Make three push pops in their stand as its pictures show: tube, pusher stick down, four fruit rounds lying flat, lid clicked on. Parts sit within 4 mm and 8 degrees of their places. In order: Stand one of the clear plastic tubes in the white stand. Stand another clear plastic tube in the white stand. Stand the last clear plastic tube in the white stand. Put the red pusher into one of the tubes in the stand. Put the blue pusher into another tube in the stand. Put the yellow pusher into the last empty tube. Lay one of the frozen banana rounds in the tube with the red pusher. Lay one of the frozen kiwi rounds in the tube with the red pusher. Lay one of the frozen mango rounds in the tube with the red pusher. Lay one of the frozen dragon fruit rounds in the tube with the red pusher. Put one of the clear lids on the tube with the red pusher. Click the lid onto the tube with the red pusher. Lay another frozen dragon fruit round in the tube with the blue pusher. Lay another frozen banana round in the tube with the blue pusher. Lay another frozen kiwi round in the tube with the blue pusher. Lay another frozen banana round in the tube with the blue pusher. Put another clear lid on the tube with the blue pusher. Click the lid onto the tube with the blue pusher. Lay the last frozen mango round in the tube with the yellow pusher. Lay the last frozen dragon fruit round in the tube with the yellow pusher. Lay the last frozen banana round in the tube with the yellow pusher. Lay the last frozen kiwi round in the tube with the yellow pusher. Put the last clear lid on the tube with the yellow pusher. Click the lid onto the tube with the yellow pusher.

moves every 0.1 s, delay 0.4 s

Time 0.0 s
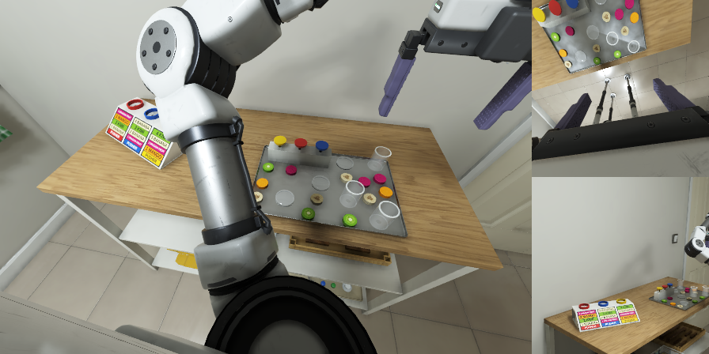C549 R557543309500600499596500473110e478528316 E514549

hold
B501502500
B502506501
B504511502
B506518503
B509524503
B511529504
B512533504
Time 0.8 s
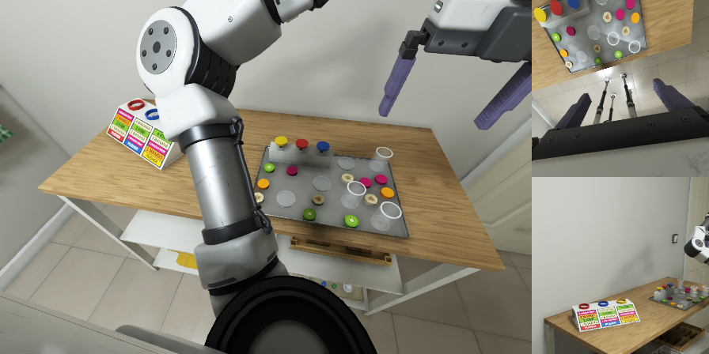C549 R557543309500600499596500473110e478528316 E514549

B513536505
B515539505
B516542506
B516543506
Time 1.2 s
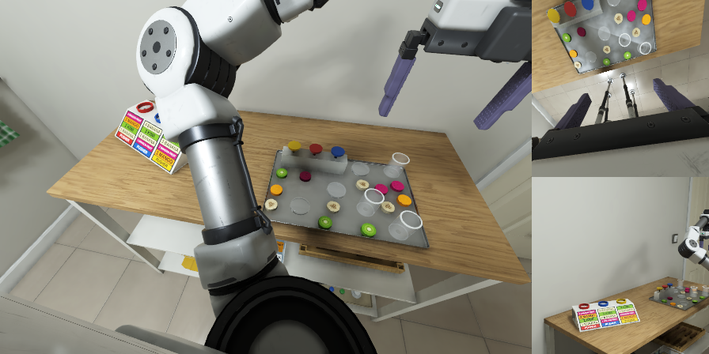C549 R557543309500600499596500473110e480528315 E514549

B516544506
B515543506
B515542506
B515540506
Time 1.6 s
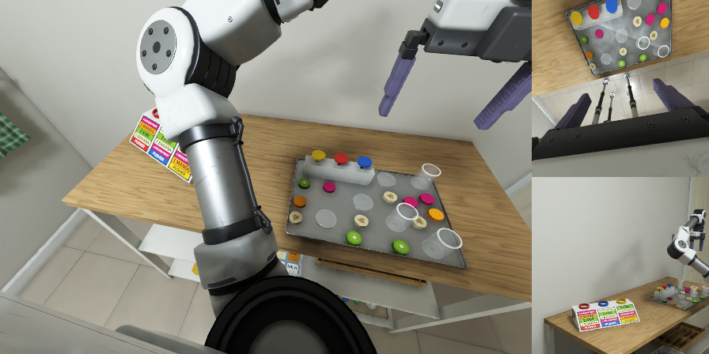C549 R557544309500600499596500473110e480528315 E514549

B514538505
B512534505
B511529504
B509524504
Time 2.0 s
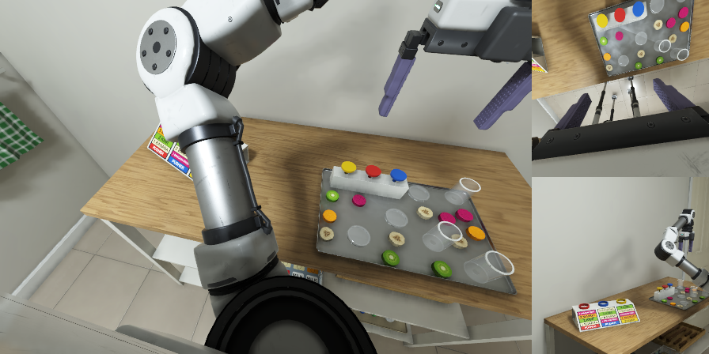C549 R557543309500600499596500473110e480528315 E514549

B507519503
B505514502
B503508501
hold
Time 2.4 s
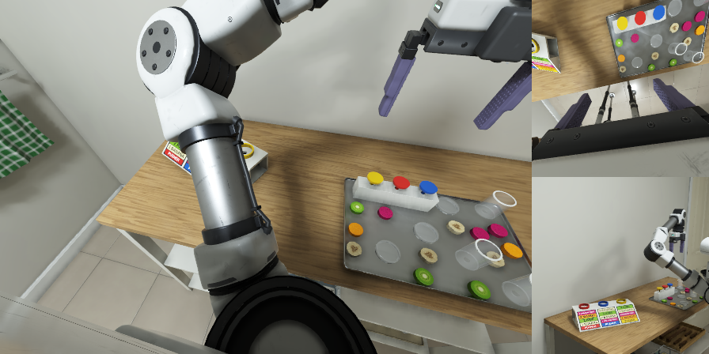C549 R557543309500600499596500473110e479528315 E514549

hold
hold
hold
hold
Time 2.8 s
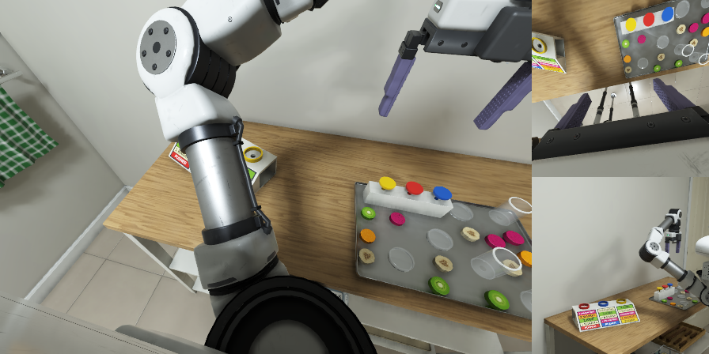C549 R557543309500600499596500473110e478528316 E514549

E493500
E470500
E438499
E410499
E399498
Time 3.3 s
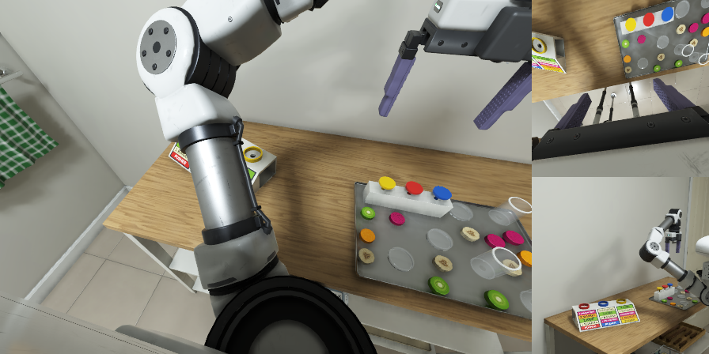C549 R557543309500600499596500473110e478528316 E514549

E411499
E441499
hold
hold
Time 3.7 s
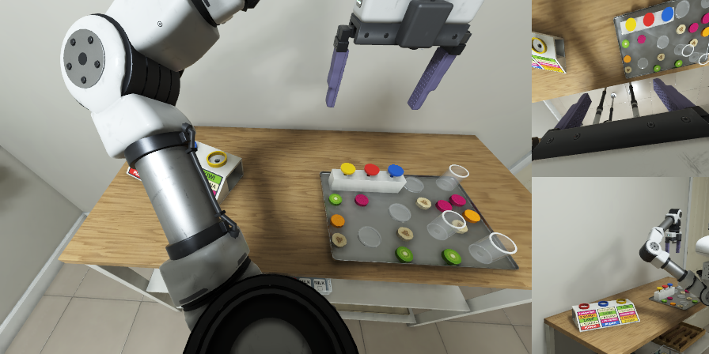C549 R535544320500600499600500498110e457528308 E500549

hold
hold
hold
hold
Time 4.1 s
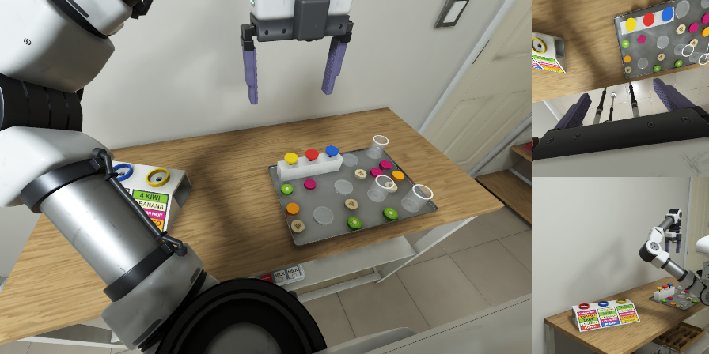C549 R511544327500600499597500523110e438528295 E485549

R507496502
R516493504501499500460
R529502506501497500460
R538514508500495500460
R543524510500494500500e525502526
R544528511500494500462e526512534
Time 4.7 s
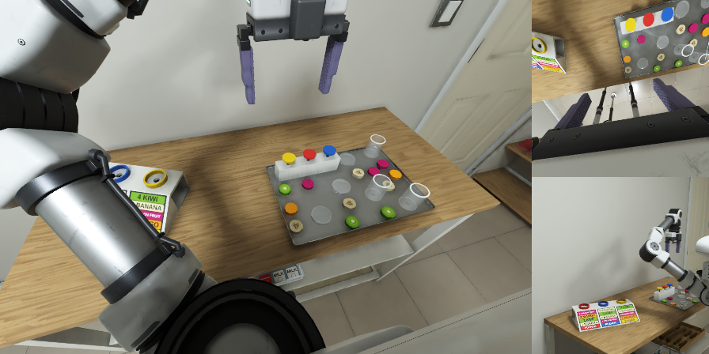C549 R512543327500600499597500524110e439527295 E485549

R544531511500494499500e528521539
R543533510501494499500e528518533
R542534510501494499500e527513526
R540534509500494500500e529518527
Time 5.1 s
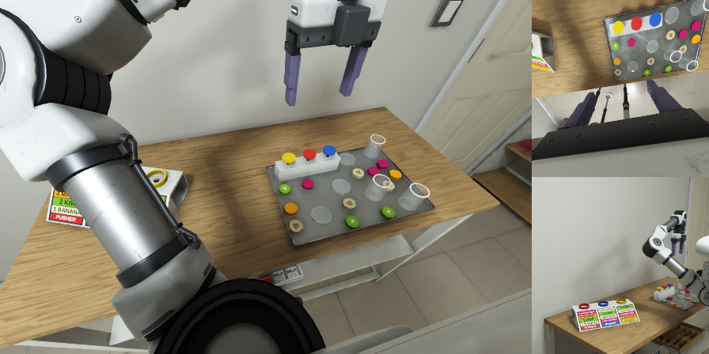C549 R526547330499600500595501530082e448525301 E485549

R540535509500494499500e530520526
R540537510500494499500
R538537510501493499500
R537537509501493500500
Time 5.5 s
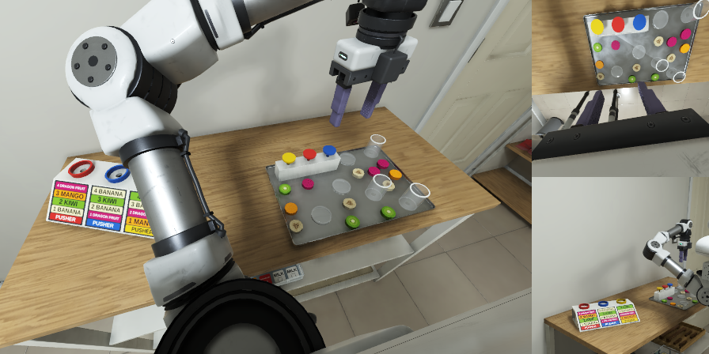C549 R544561333500600500593500538058e460531315 E485549

R536539509500494500500
R535540509500494499500
R531540508501494499500
R526538507501495499500
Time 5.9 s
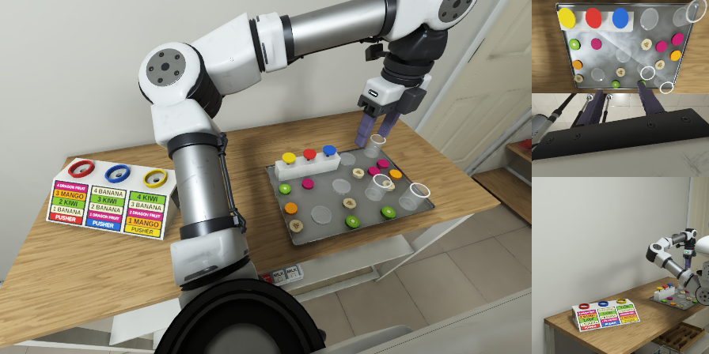C549 R559574336500600499589500545058e473538324 E485549

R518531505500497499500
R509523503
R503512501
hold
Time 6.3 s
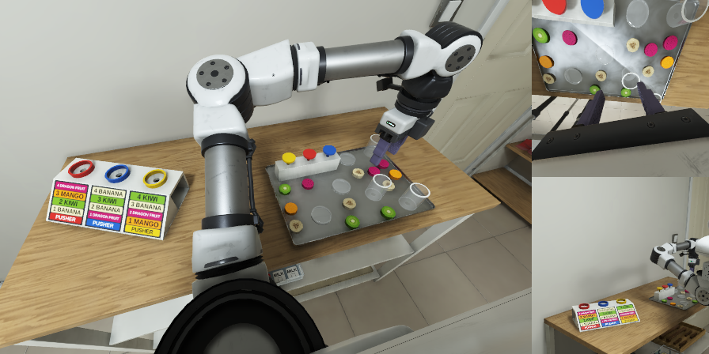C549 R575593339499600500584501554058e486544329 E485549

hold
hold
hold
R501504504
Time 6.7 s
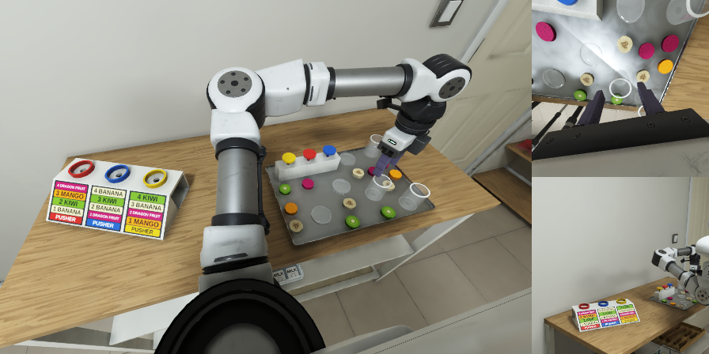C549 R580603341500600500582500557058e490548331 E485549

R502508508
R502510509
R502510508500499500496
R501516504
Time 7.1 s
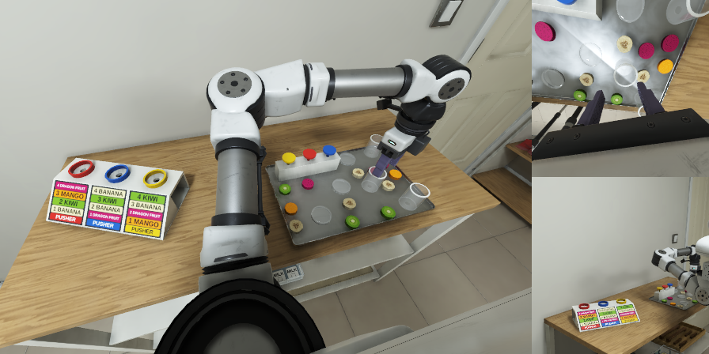C549 R580603341500600500583500556058e490548331 E485549

R500522502
R499523500501500500496
R500520500
R500512500500500500496
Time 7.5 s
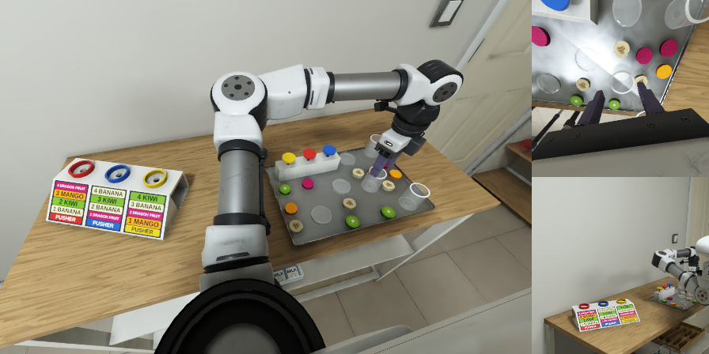C549 R581607344500600500582500557058e491551332 E485549

hold
R500502500500500500496
R500501500
R499500500
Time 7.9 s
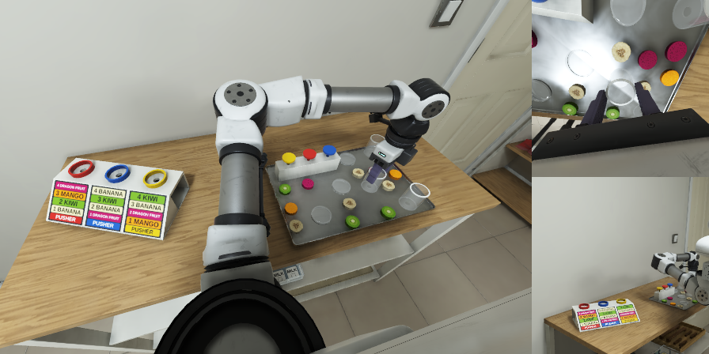C549 R581616344500600501582499557050e490554333 E485549

R493494501
R483487501
R469481500
R456481501
R448483501
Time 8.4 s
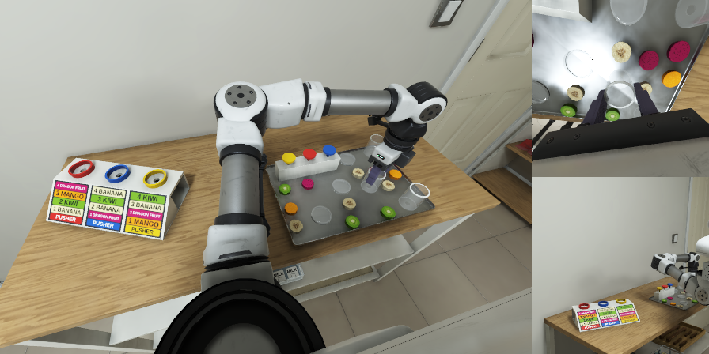C549 R581617344500600500582500557046e490555333 E485549

R445485501499500501500
R444486501
R444488501
R444489501
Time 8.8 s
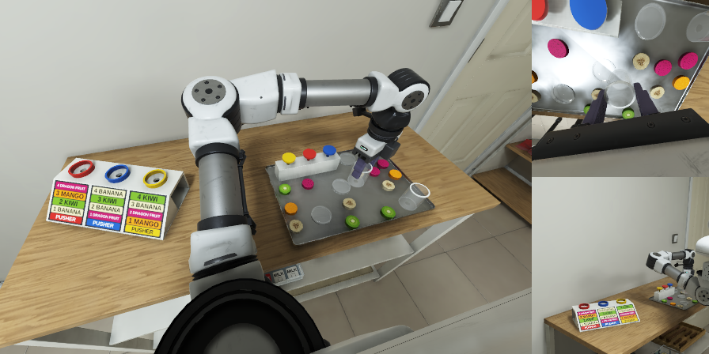C549 R569610345501600501582499557046e479552331 E485549

R444490501
R443490501
R443490501
R444491501
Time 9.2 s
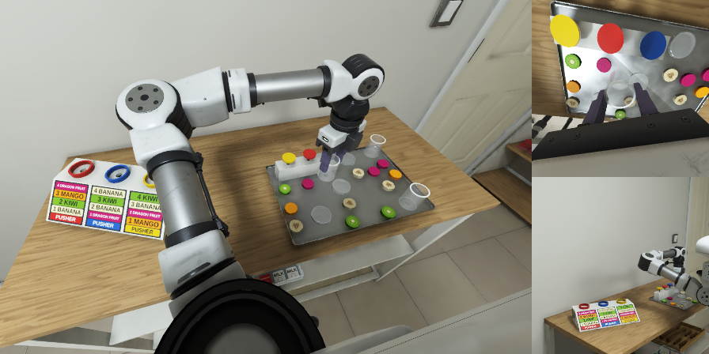C549 R544604346500600500582500557046e458549323 E485549

R444491501
R443492501
R443492502
R443493502500500501500
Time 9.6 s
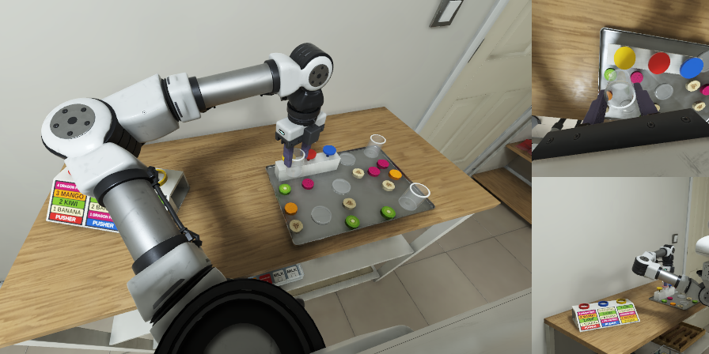C549 R520599347501600500582499557046e439550311 E485549

R444493501
R444493501e482495464
R443493501e486487462
R443493501e488492466
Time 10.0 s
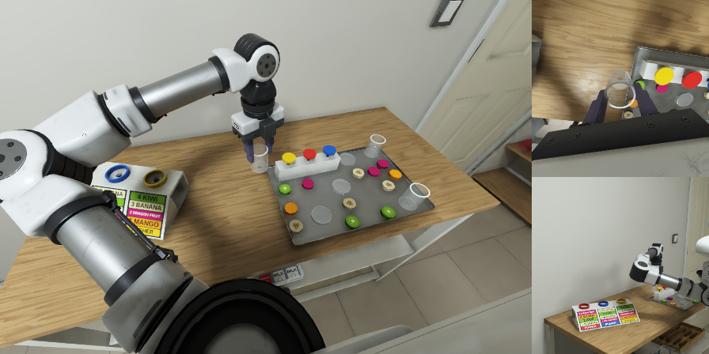C549 R496596349501600500582499557046e425553297 E485549

R443494501
R443495502
R443494501e493501478
R443494501e497490477
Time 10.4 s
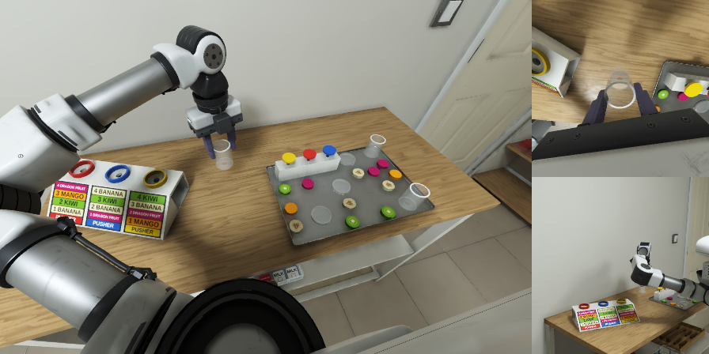C549 R475593350500600500582500557046e417552282 E485549

R443495501e498490480
R443495501e498496486
R443496501
R443497501
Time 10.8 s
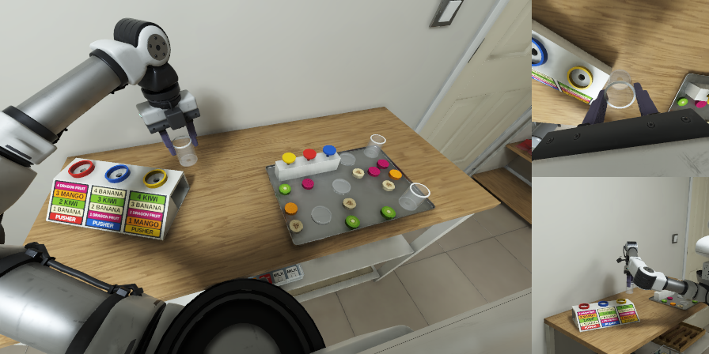C549 R452591351501600500582499557046e412553271 E485549

R443497501
R443498501
R443499502
R444500502
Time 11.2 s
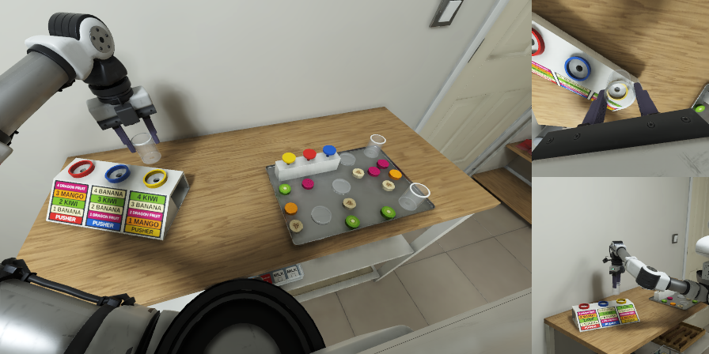C549 R424589352501600500582499557046e411551265 E485549

R444501502
R445504501
R450506502
R463510502
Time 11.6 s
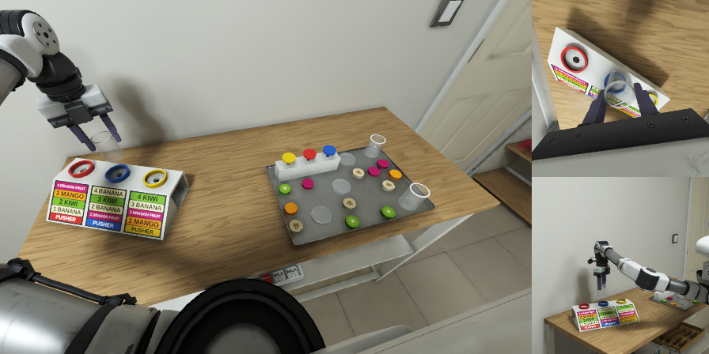C549 R400588353501600500582499557046e411553265 E485549

R477511502
R490508501
hold
hold
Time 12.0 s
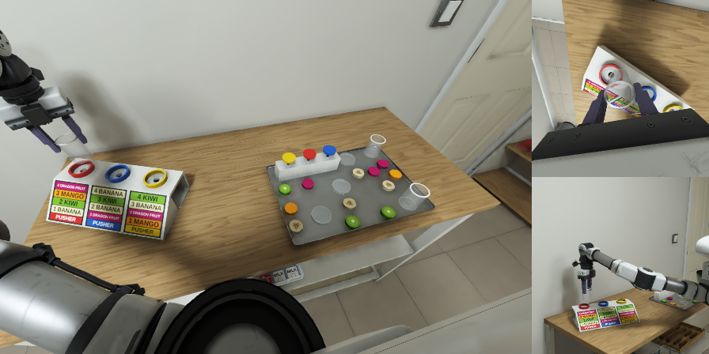C549 R379590354501600500582499557046e412554272 E485549

hold
hold
hold
R501500501
hold
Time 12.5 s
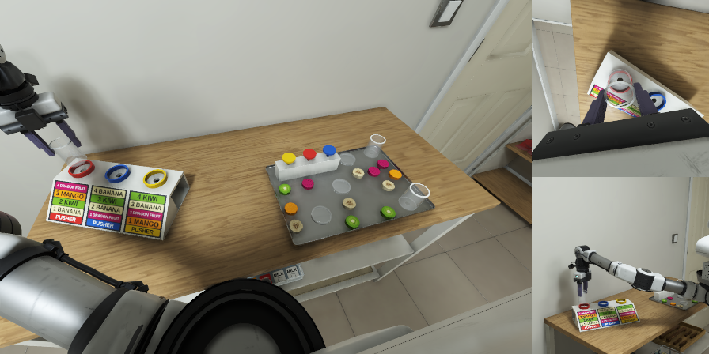C549 R375593355500600500582500557046e412556275 E485549

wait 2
R502504494
R504507489
R503507491
R502504497
R501505500
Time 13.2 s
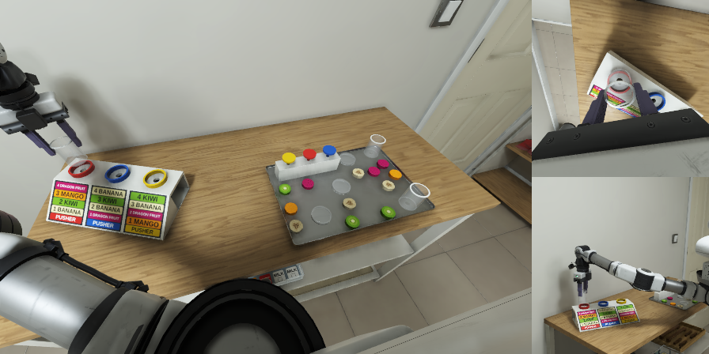C549 R375593355500600500582500557046e413556275 E485549

R500506500
hold
hold
hold
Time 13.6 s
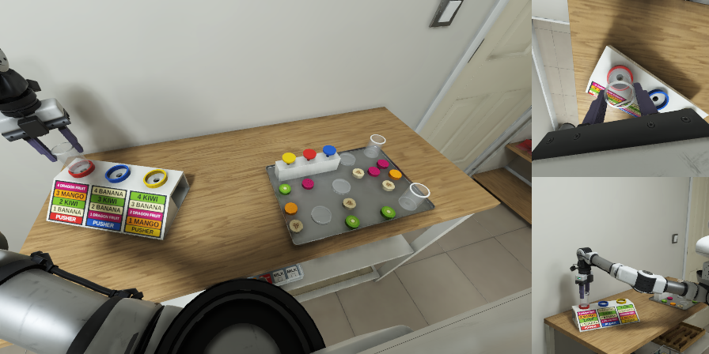C549 R376595352500600500582500557046e411557270 E485549

R500504500
R500507500500500500511
R500506500
hold
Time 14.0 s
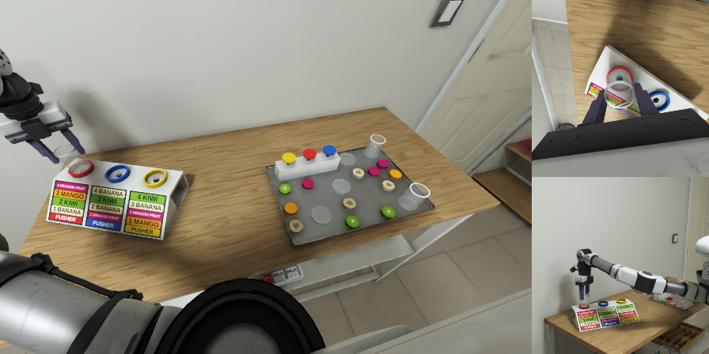C549 R376597352500600500582500557046e410558270 E485549

R500500500
hold
hold
hold
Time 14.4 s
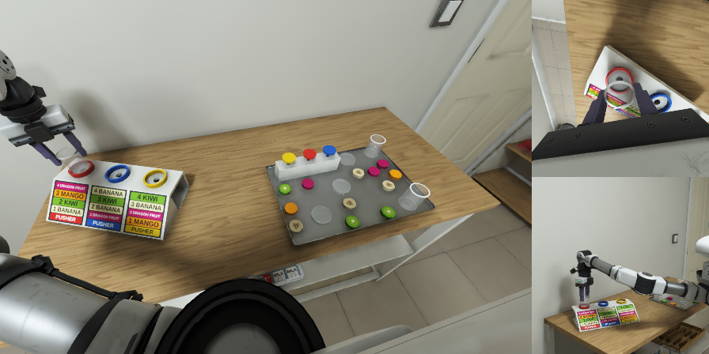C549 R376599352500600500582500557046e410559269 E485549

hold
R500489500
R501477500
R507464501
R516460503
R533467506
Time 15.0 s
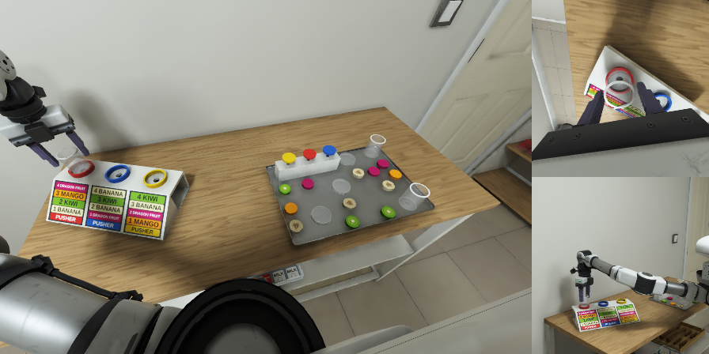C549 R376599352500600500582500557057e410559269 E485549

R548480508
R555490509
R557495510
R558498510
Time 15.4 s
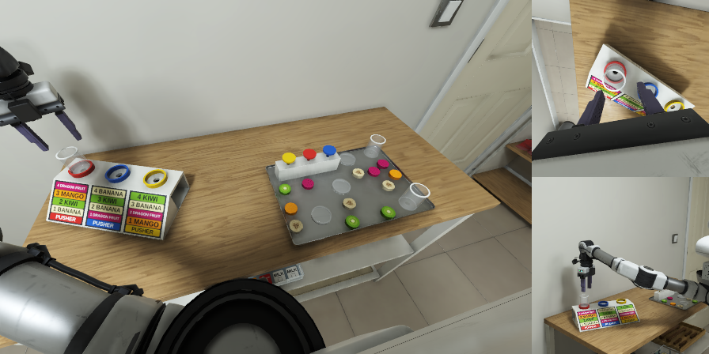C549 R381584353500600500582500557057e412552271 E485549

R558500510
R558501510
R558501510
R558502510
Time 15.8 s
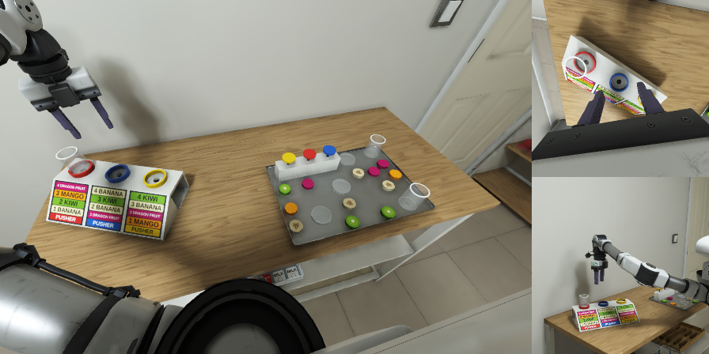C549 R403580356499600500582500557057e413549269 E485549

R557503510
R557503510
R557503509e510493520
R557504509e512492522
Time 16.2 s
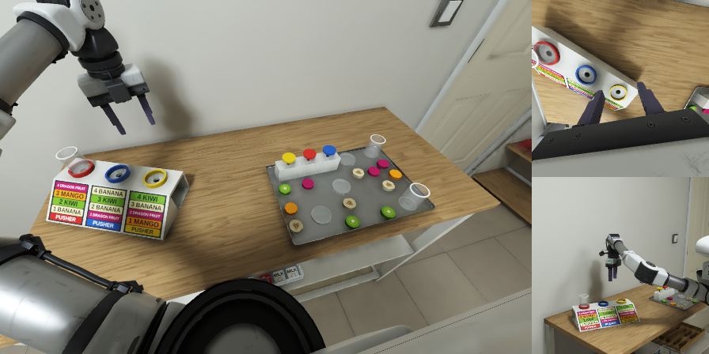C549 R428580359500600500582500557057e414547272 E485549

R557505510
R557505510
R557505510
R557506509
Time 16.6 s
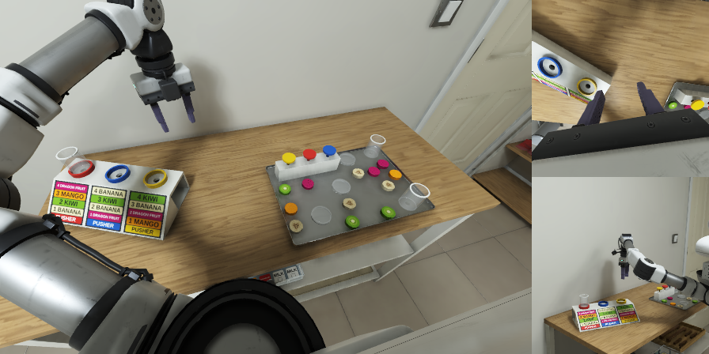C549 R452581362500600500582500557057e418545279 E485549

R557506509
R557506510
R557506510
R556507510
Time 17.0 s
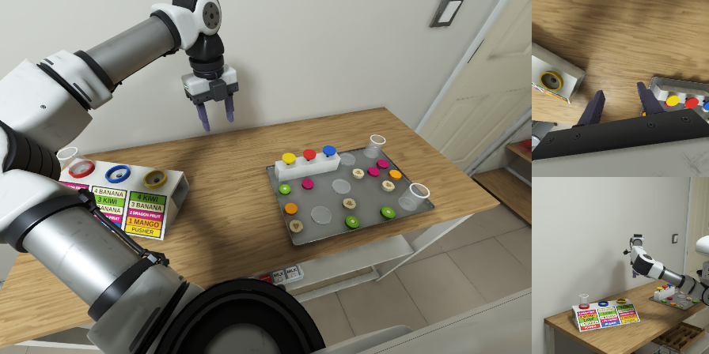C549 R473583365500600500582500557057e425543290 E485549

R556507510
R557508509
R557508509e535511532
R557508509e537514531
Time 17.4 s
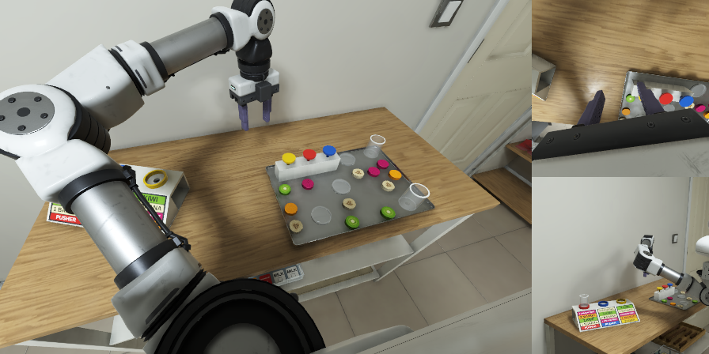C549 R500586369499600500582501557057e435542303 E485549

R556509510
R556509510
R557509509
R556510509
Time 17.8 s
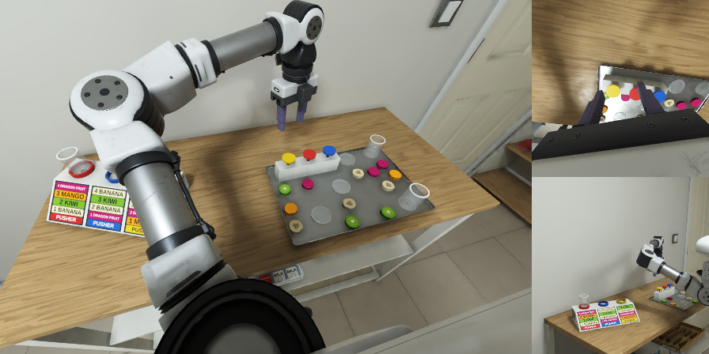C549 R524589372499600500582501557057e450543316 E485549

R556510510501500499500
R556511510
R556512509
R555513509
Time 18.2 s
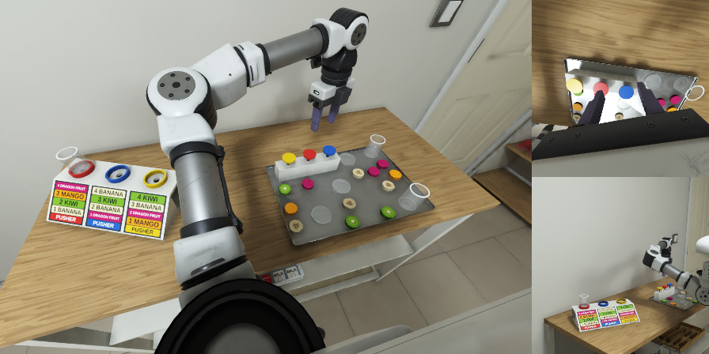C549 R545593375499600499582501557057e469546326 E485549

R555514509
R552517509
R548518508e554511495
R535518506e540509494
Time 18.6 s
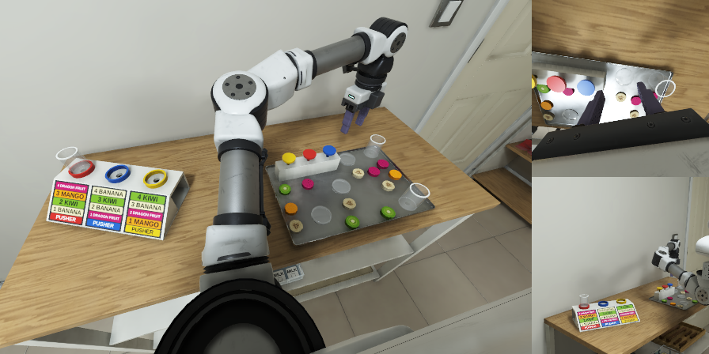C549 R571598378499600500582501557057e491550332 E485549

R522515504
R509509503
hold
hold
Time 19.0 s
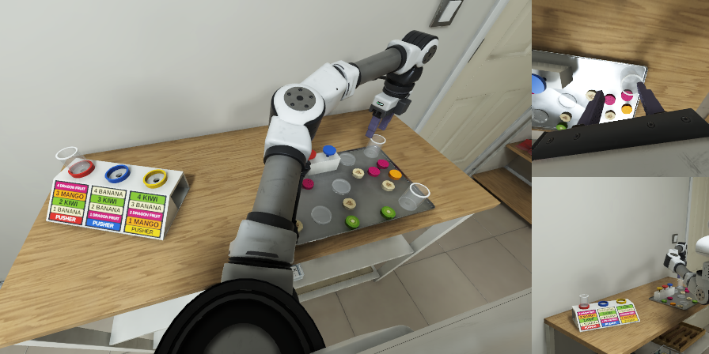C549 R590604381499600500582501557057e514555331 E485549

hold
hold
R500510501500500500496
R500519502
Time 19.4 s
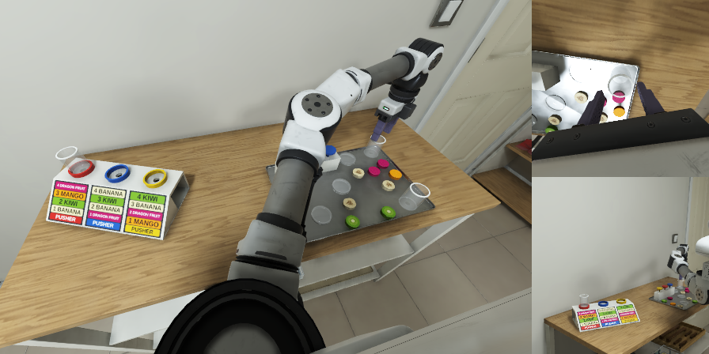C549 R596608382500600500582500557057e522557330 E485549

R499523502
R500518501
R500511500500500499496
hold
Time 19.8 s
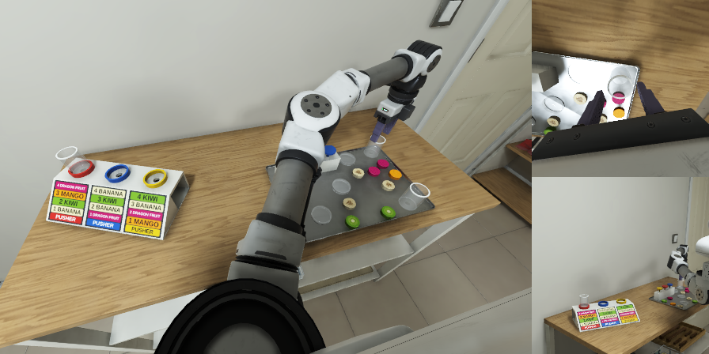C549 R596611382500600500582500557057e521558330 E485549

R500500500500500500496
hold
R500499500500500500496
hold
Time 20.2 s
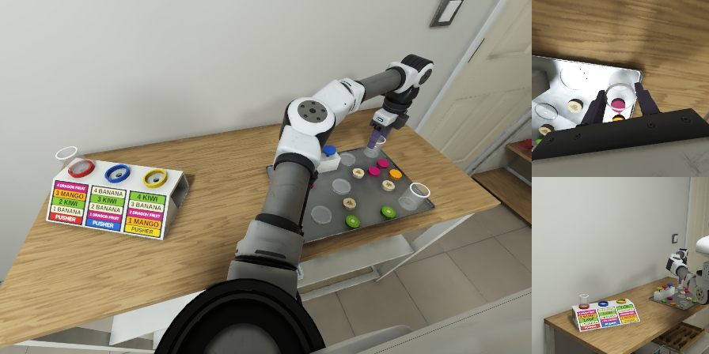C549 R596617382500600500582500557049e520561331 E485549

hold
hold
R498490499
R493480498
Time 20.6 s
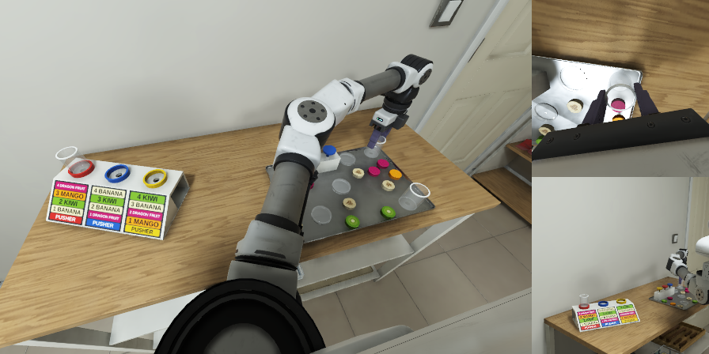C549 R596617382500600500582500557047e520561331 E485549

R481470496
R469467494
R459468492
R453473490
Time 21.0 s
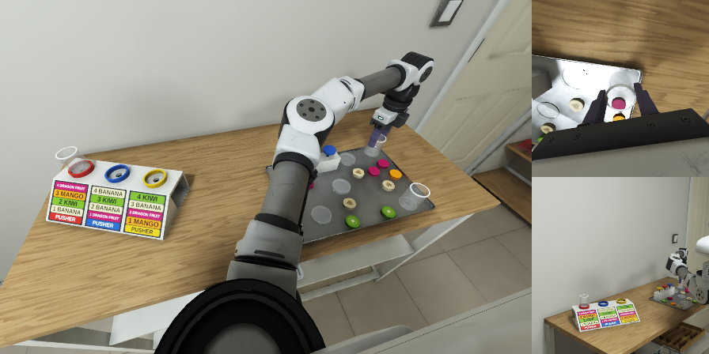C549 R595614382500600500582500557047e520561331 E485549

R449478489
R448482488
R447485489499500501500
R446487489
